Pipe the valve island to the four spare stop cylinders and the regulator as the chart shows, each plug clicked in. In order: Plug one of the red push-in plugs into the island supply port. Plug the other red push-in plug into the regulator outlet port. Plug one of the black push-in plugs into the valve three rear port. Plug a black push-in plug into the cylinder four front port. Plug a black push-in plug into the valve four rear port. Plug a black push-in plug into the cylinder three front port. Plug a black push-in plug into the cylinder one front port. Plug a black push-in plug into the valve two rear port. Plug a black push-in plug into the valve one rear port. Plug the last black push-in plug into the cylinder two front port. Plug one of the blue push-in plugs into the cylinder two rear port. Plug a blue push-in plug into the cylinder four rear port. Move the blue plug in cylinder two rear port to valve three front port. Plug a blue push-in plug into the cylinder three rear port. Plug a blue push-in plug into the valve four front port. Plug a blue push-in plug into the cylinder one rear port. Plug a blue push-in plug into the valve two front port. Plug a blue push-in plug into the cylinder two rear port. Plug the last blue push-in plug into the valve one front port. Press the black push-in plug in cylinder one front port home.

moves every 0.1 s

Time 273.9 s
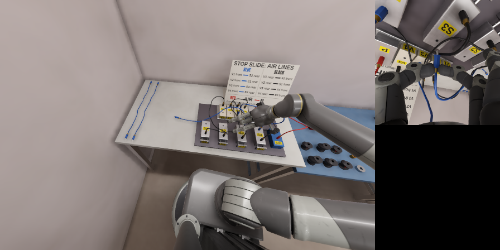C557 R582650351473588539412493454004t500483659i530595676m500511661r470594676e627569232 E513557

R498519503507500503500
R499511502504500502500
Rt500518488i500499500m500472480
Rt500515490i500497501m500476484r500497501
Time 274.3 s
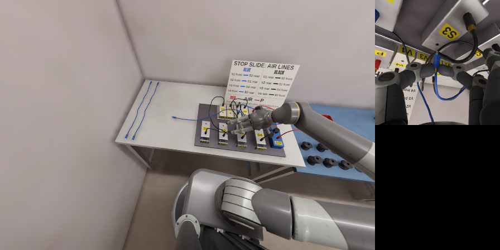C557 R582654352471585543412493453004t500483659i530594677m500511661r470594676e629574229 E513557

Rt500512493i500495502m500481489r500495502
Rt500510494i500497501m500484490r500497501
Ri500500501r500501500
R500503500501501501500t500511494i500502499
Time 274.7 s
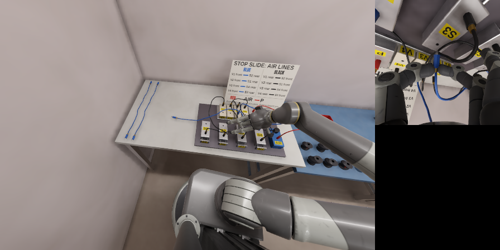C557 R582654352471585543412493454004t500483659i530592678m500511662r470592677e629574229 E513557

R500505500502501502500
R500507500502500502500
R500509500502500502500i500502499r500501499
R499508501502500502500
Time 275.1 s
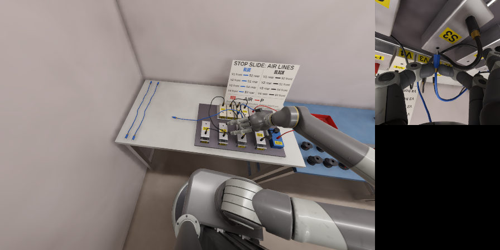C557 R582657352468583546412492454004t500483659i530594677m500511662r470593677e631577228 E513557

R499506501
R499505502
R498504503
R498503503
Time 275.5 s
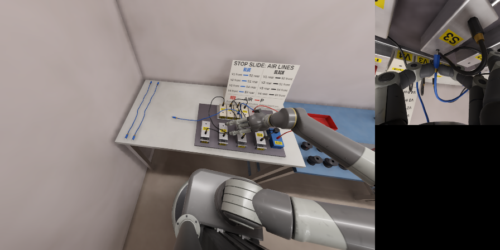C557 R582659353468583546412492454004t500483659i530595676m500511661r470594676e631579229 E513557

R499504503
R500504501t500512493m500482489r500501500
R501502499499501500500t500513491m500480487
R501501497496500498500t500515490m500477485
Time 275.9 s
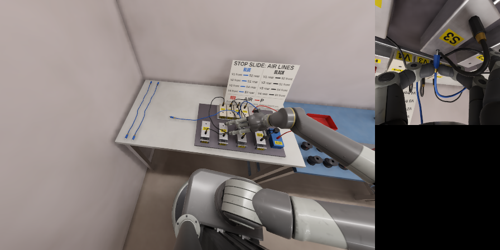C557 R581659353468583546411491454004t500483659i530595676m500511661r470595676e632578230 E513557

R501500496493499495500t500517489m500475483
R501500496491499493500t500519487m500472480
R501500496490500493500t500520486m500470478
R501501496490500493500
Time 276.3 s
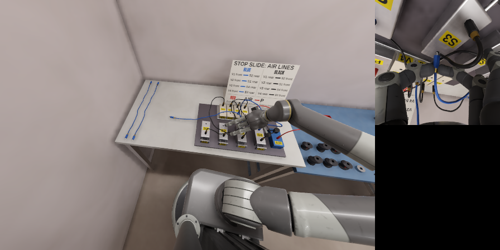C557 R582659352477591534411494454004t500483660i530595676m500510661r470595676e628569237 E513557

R501501496490499493500
R501501495490499494500e491483521
R500501496491500494500e491484521
R500502495491500493500e489483523
